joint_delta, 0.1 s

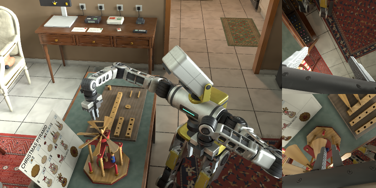R joints 116 70 -100 92 103 -103 -78, 422 -392 1084, -1 6 -100, -98 -20 0, 16. L joints 117 60 -80 121 -59 111 -112, 311 230 1150, 0 0 -100, 0 100 0, 110. Torso joints 415. Base. Camera 1022 627 2097, -54 -59 -60, -72 69 -2

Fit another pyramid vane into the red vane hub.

R483593503528464496369500 B500500500
